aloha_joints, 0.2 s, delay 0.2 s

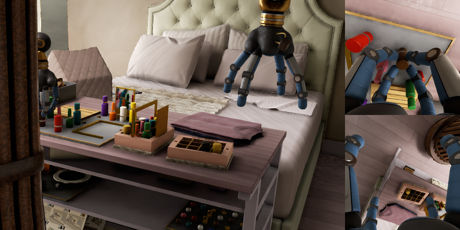R joints 102 71 -107 127 65 -89 -62, 414 -501 326, 0 0 -100, 0 100 0, 195, tips 0 -110 179, 109 0 179, 0 109 179, -109 0 179. L joints 93 67 -135 106 50 -59 18, 391 474 74, 0 0 -100, -96 28 0, 30, tips 0 24 179, 26 0 179, 0 -26 179, -25 0 179. Torso joints 615. Base. Camera -594 -1002 553, 76 60 -26, 63 -77 6
[1.622, 1.167, -2.349, 1.855, 0.864, -1.033, 0.321, 0.16, 0.000, 0.024, 0.179, 0.026, 0.000, 0.179, 0.000, -0.026, 0.179, -0.025, 0.000, 0.179, 1.788, 1.236, -1.859, 2.215, 1.133, -1.553, -1.091, 1.00, 0.000, -0.110, 0.179, 0.109, 0.000, 0.179, 0.000, 0.109, 0.179, -0.109, 0.000, 0.179, 0.615, 0.000, 0.000, 0.000]

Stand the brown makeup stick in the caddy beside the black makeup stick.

[1.624, 1.171, -2.347, 1.863, 0.864, -1.036, 0.323, 0.06, 0.000, 0.019, 0.179, 0.020, 0.000, 0.179, 0.000, -0.021, 0.178, -0.018, 0.000, 0.178, 1.787, 1.235, -1.859, 2.214, 1.133, -1.553, -1.090, 1.00, 0.000, -0.110, 0.179, 0.109, 0.000, 0.179, 0.000, 0.109, 0.179, -0.109, 0.000, 0.179, 0.615, 0.000, 0.000, 0.000]
